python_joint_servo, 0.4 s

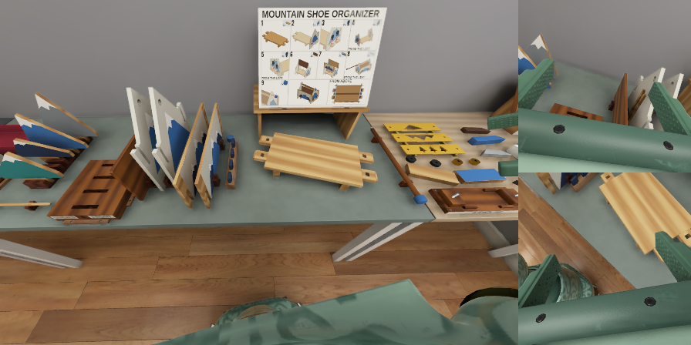R joints -28 57 89 128 -98 120 -64, 284 -412 357, 54 54 -65, 71 -71 0, 110. L joints -1 48 47 136 -138 66 -5, 464 441 378, 99 -7 -11, -7 -100 5, 110. Torso joints 281. Base. Camera 163 -14 530, 61 -12 -78, -19 -98 0
right.servo_j([-0.489, 0.995, 1.560, 2.230, -1.703, 2.099, -1.111])
right.gripper.move(0.110)
left.servo_j([-0.024, 0.841, 0.823, 2.376, -2.409, 1.148, -0.082])
left.gripper.move(0.110)
torso.move(0.281)
base.move(0.000, 0.000, 0.000)

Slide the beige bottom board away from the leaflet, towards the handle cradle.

right.servo_j([-0.525, 0.964, 1.310, 2.138, -1.725, 1.939, -1.299])
right.gripper.move(0.061)
